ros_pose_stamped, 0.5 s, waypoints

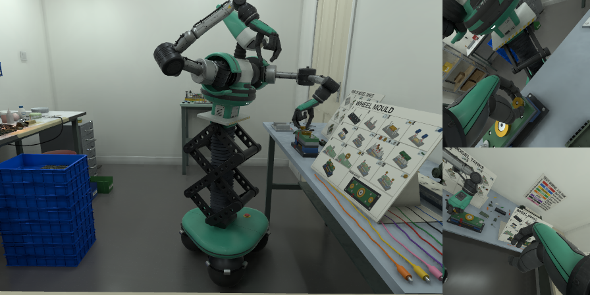R 334 -344 1202, 1 0 -100, 97 26 1, 24, tips 15 27 125, 23 66 126, 6 67 125, -10 40 66, -21 39 59. L 416 -21 905, 2 -1 -100, 98 21 1, 19, tips 16 -30 124, 24 -63 125, 7 -65 125, -10 -42 56, -22 -42 51. Base. Camera 743 -1419 1164, -47 84 -26, 87 49 2
right_pose: {position: {x: 0.3344, y: -0.3438, z: 1.2025}, orientation: {x: 0.609, y: 0.794, z: 0.004, w: 0.004}}
right_gripper: {position: 0.0240}
right_thumb: {thumb_x: 0.0151, thumb_y: 0.0272, thumb_z: 0.1246}
right_index: {index_x: 0.0234, index_y: 0.0657, index_z: 0.1256}
right_middle: {middle_x: 0.0060, middle_y: 0.0667, middle_z: 0.1250}
right_ring: {ring_x: -0.0099, ring_y: 0.0402, ring_z: 0.0659}
right_little: {little_x: -0.0209, little_y: 0.0391, little_z: 0.0594}
left_pose: {position: {x: 0.4156, y: -0.0210, z: 0.9046}, orientation: {x: 0.630, y: 0.777, z: 0.000, w: 0.010}}
left_gripper: {position: 0.0188}
left_thumb: {thumb_x: 0.0162, thumb_y: -0.0302, thumb_z: 0.1238}
left_index: {index_x: 0.0240, index_y: -0.0630, index_z: 0.1247}
left_middle: {middle_x: 0.0066, middle_y: -0.0651, middle_z: 0.1249}
left_ring: {ring_x: -0.0105, ring_y: -0.0425, ring_z: 0.0556}
left_little: {little_x: -0.0220, little_y: -0.0415, little_z: 0.0511}
base: {forward: 0.0000, left: 0.0000, turn_left: 0.000}

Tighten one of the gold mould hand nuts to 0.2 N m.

right_pose: {position: {x: 0.3341, y: -0.3442, z: 1.2023}, orientation: {x: 0.609, y: 0.794, z: 0.004, w: 0.003}}
right_gripper: {position: 0.0239}
right_thumb: {thumb_x: 0.0152, thumb_y: 0.0268, thumb_z: 0.1246}
right_index: {index_x: 0.0234, index_y: 0.0659, index_z: 0.1256}
right_middle: {middle_x: 0.0059, middle_y: 0.0659, middle_z: 0.1251}
right_ring: {ring_x: -0.0099, ring_y: 0.0402, ring_z: 0.0656}
right_little: {little_x: -0.0209, little_y: 0.0387, little_z: 0.0593}
left_pose: {position: {x: 0.4148, y: -0.0240, z: 0.9052}, orientation: {x: 0.707, y: 0.707, z: -0.001, w: 0.010}}
left_gripper: {position: 0.0037}
left_thumb: {thumb_x: 0.0131, thumb_y: -0.0442, thumb_z: 0.1188}
left_index: {index_x: 0.0230, index_y: -0.0570, index_z: 0.1227}
left_middle: {middle_x: 0.0066, middle_y: -0.0581, middle_z: 0.1219}
left_ring: {ring_x: -0.0107, ring_y: -0.0428, ring_z: 0.0551}
left_little: {little_x: -0.0215, little_y: -0.0413, little_z: 0.0516}
base: {forward: 0.0000, left: -0.0001, turn_left: 0.000}
